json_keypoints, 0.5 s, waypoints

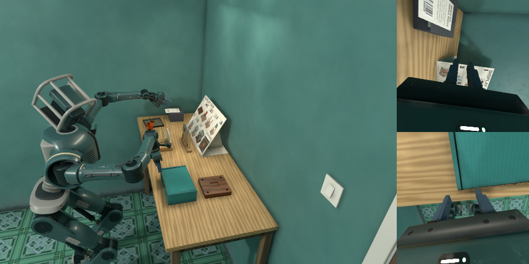R 472 -34 91, 17 3 -98, 17 -99 0, 55. L 619 639 190, 86 21 -46, 47 -2 88, 20. Base. Camera 368 -1345 1029, 21 85 -48, 98 -21 5
{"right": {"points": [451.9, -37.7, 208.8, 466.2, 3.3, 90.8, 478.7, -70.9, 90.5]}, "left": {"points": [515.2, 613.5, 244.4, 628.2, 638.4, 207.0, 609.5, 639.3, 172.1]}, "base": [0.0, 0.0, 0.000]}

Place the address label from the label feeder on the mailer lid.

{"right": {"points": [451.8, -37.7, 209.0, 466.2, 3.3, 91.0, 478.7, -70.8, 90.7]}, "left": {"points": [515.2, 613.4, 244.2, 628.2, 638.3, 206.8, 609.5, 639.4, 171.9]}, "base": [-19.5, 48.7, 0.066]}
